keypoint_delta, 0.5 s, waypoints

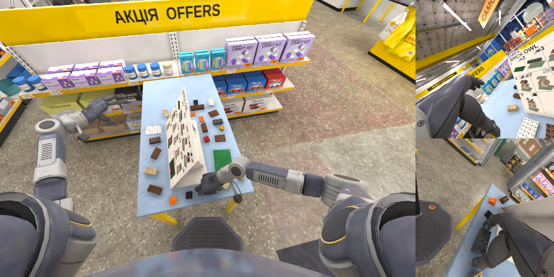R 10 733 193, 1 100 0, -99 1 -16, 78, tips 15 0 125, 24 93 126, 6 93 125, -10 40 66, -21 39 60. L -405 507 486, 36 77 53, -43 64 -63, 96, tips 15 12 123, 21 -106 124, 4 -106 125, -13 -107 122, -28 -104 102. Base. Head 0 56. Camera 1514, 0 83 56, 100 0 0

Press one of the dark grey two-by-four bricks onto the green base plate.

R501505500503501499494499499t500500500i500500500m500500500r500500500l501500500 L500500500
